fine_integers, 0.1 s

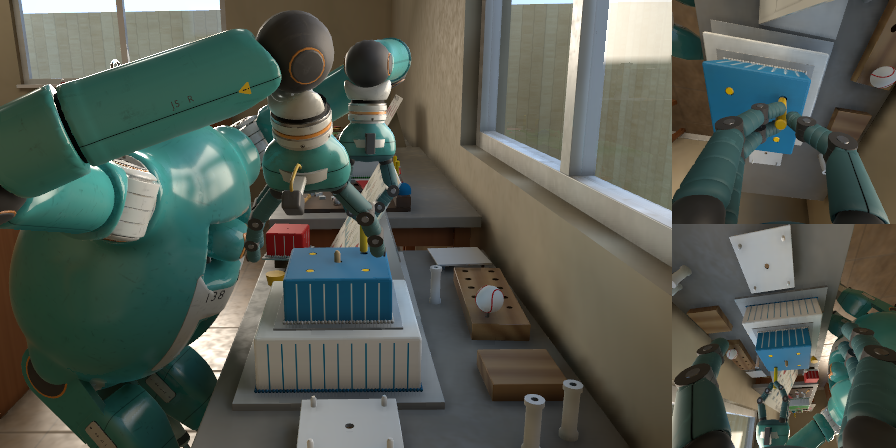R 412 -306 271, -7 42 -91, -98 -18 0, 126, tips 0 -72 145, 12 71 147, -12 71 147. L 403 -14 237, -1 -3 -100, 93 36 -2, 0, tips 0 10 145, 12 -6 146, -12 -9 146. Base. Camera 623 -939 474, -27 93 -26, 96 28 -2
41218,-30564,27145,-21691,18061,4782,12603,0,-7223,14538,1152,7085,14693,-1151,7094,14701,40326,-1443,23725,17699,25858,-516,31,0,984,14472,1152,-627,14589,-1152,-888,14571,0,0,0

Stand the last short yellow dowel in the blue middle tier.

41243,-30546,27124,-21699,18075,4771,12610,0,-7224,14569,1151,7107,14684,-1151,7122,14695,40326,-1444,23125,17702,25858,-510,0,0,351,14176,1152,-268,14415,-1152,-197,14279,1,-3,0
